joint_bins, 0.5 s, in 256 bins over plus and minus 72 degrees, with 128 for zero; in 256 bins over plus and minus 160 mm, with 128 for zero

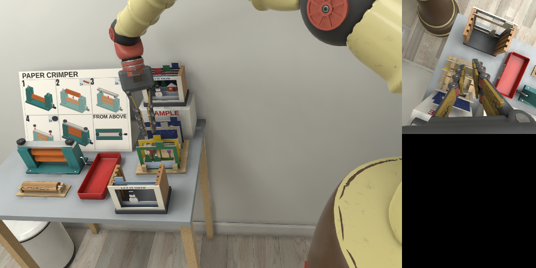R joints 33 66 6 52 9 74 19, 658 -362 183, -16 29 -94, 83 56 3, 16. Torso joints 389. Base. Camera 281 300 719, 24 -75 -62, -97 -24 -8

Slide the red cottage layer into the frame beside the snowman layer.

130 119 133 135 112 107 65 31 128 128 128 128
